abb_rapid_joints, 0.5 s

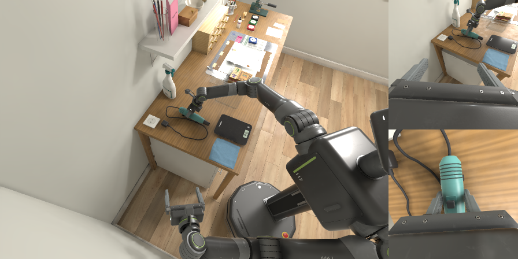R joints -11 69 72 72 -55 33, 369 -706 799, 28 -12 -95, -78 -61 -15, 44. L joints 61 -12 59 61 -90 111, 599 -179 1072, -14 -88 -45, -97 22 -13, 110. Torso joints 719. Camera 664 -5 1848, -23 -47 -85, -94 35 6
T_ROB_R: MoveAbsJ [-11.5,68.6,71.7,72.0,-54.5,32.8], vmax, fine, tool0;
T_ROB_R: g_MoveTo 44.2;
T_ROB_L: MoveAbsJ [60.6,-12.3,59.0,60.7,-90.2,110.8], vmax, fine, tool0;
T_ROB_L: g_MoveTo 109.7;
Set_torso [718.9];

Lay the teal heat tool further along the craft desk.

T_ROB_R: MoveAbsJ [-25.6,78.6,93.6,69.7,-49.1,55.4], vmax, fine, tool0;
T_ROB_R: g_MoveTo 27.0;
T_ROB_L: MoveAbsJ [60.5,-12.2,59.1,60.7,-90.3,110.8], vmax, fine, tool0;
